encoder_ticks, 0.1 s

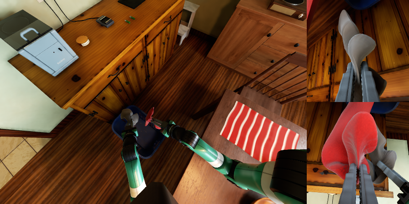R joints -14 -23 128 0 -53 0, 333 -116 831, 77 19 -61, -24 97 0, 5. L joints -25 6 94 0 -53 0, 437 -5 785, 66 -31 -68, 42 91 0, 10. Torso joints 324. Base. Camera 242 -37 1455, 27 -24 -93, -66 -75 0
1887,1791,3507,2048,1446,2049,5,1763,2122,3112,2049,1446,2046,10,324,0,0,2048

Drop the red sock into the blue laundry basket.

1886,1791,3506,2044,1447,2053,0,1765,2122,3112,2053,1447,2041,6,324,0,0,2048
